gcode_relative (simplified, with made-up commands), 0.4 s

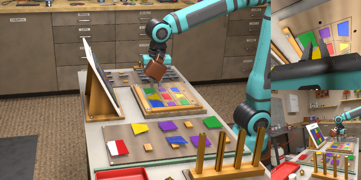R 552 -100 35, 0 0 -100, -93 36 0, 21. Camera 1216 969 571, -43 -80 -41, -89 46 1

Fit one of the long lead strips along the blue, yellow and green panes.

G91 G1 X-37.6 Y-34.9 Z11.9 A0.1 B0.0 C-26.0 S21.3
